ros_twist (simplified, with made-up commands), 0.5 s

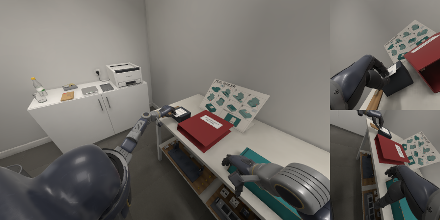R 431 2 931, 0 1 -100, 78 63 1, 92, tips 15 -7 125, 21 100 125, 4 100 125, -12 100 122, -28 101 104. L 677 461 881, 72 -18 -67, -65 16 -75, 3, tips 15 -36 124, 21 -53 125, 4 -55 125, -13 -51 122, -27 -52 110. Base. Head 41 34. Camera 100 59 1388, 63 54 -55, 65 -76 0

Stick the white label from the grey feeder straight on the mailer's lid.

right_twist: {linear: {x: 0.000, y: 0.000, z: 0.000}, angular: {x: 0.00, y: 0.00, z: 0.00}}
right_gripper: {position: 0.092}
right_thumb: {thumb_x: 0.000, thumb_y: 0.000, thumb_z: 0.000}
right_index: {index_x: 0.000, index_y: 0.000, index_z: 0.000}
right_middle: {middle_x: 0.000, middle_y: 0.000, middle_z: 0.000}
right_ring: {ring_x: 0.000, ring_y: 0.000, ring_z: 0.000}
right_little: {little_x: 0.000, little_y: 0.000, little_z: 0.000}
left_twist: {linear: {x: 0.000, y: 0.001, z: 0.049}, angular: {x: 0.00, y: 0.00, z: 0.00}}
left_gripper: {position: 0.000}
left_thumb: {thumb_x: 0.000, thumb_y: -0.013, thumb_z: -0.004}
left_index: {index_x: -0.001, index_y: 0.007, index_z: -0.001}
left_middle: {middle_x: 0.000, middle_y: 0.007, middle_z: -0.002}
left_ring: {ring_x: 0.001, ring_y: 0.005, ring_z: -0.004}
left_little: {little_x: 0.000, little_y: 0.003, little_z: 0.000}
cmd_vel: {linear: {x: 0.000, y: 0.000}, angular: {z: 0.000}}
head: {pan: 0.00, tilt: 0.00}
